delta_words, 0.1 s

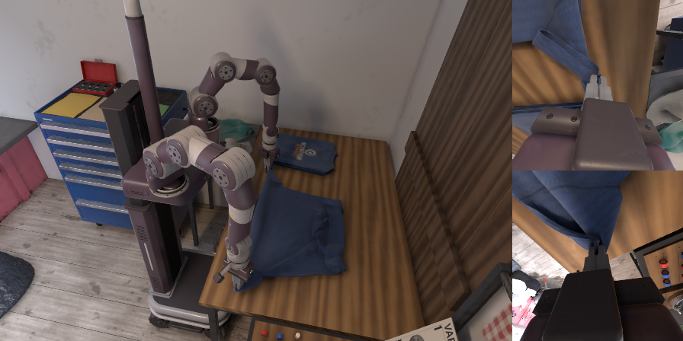R -29 1007 614, 0 100 0, 86 0 -51, 5. L 91 1007 1257, 0 100 0, -81 0 58, 5. Base. Camera 1865, 2 64 77, 100 -3 0

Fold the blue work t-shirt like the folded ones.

R away 2 tipaway 0 close 5 L up 1 near 1 tipaway 0 open 2 B500500500
